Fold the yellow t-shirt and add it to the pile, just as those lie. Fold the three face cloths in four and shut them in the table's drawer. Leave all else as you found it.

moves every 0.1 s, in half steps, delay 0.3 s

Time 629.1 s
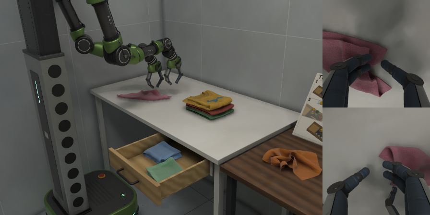C523 R509652709493600502407494463026t500478645i512521647m488521646e441591635 L480664729496600493592506538021t500519645i512482646m488481646e383590708

L498518506
L498524506
L498526506
L498528503
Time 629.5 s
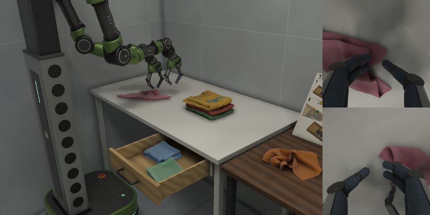C523 R509652709493600502407494463026t500478645i512521647m488521646e441591635 L480665730496600493592506538023t500521646i512480646m488480646e383590709

L499524502
L498518499
L500510500
L502506501
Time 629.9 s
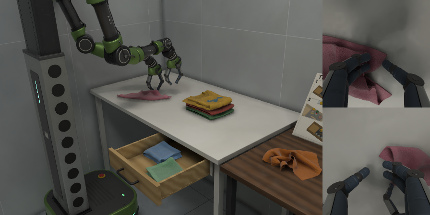C523 R509652709493600502407494463026t500478645i512521647m488521646e441591635 L480670731496600493592506538023t500521646i512480646m488480646e385589709

L502506501t500495498i500504499m500504499
L503506502t500489496i500509498m500508498
L502506501t500482492i500515495m500514495
L502504501t500480491i500517494m500516494
